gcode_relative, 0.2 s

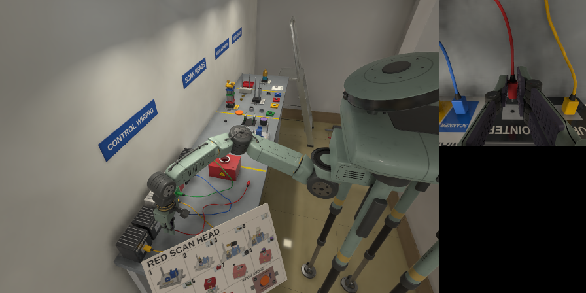R 758 298 902, 8 0 -100, -1 100 0, 12. Base. Camera 376 703 1672, 29 -74 -61, -95 -32 -5

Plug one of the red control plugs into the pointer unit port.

G91 G1 X0.1 Y0.6 Z0.6 A0.0 B0.0 C0.0 S0.4
